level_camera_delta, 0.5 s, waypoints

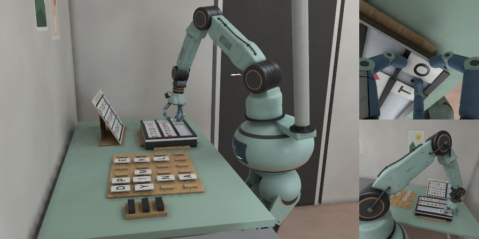R -25 489 1812, -12 99 -2, 98 12 18, 42, tips 0 -30 133, 26 12 132, -25 13 132. Base. Camera 541, 0 26 97, 100 0 0

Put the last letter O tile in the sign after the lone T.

R500500500500500500510t500494503i505503502m494502502 B500500500
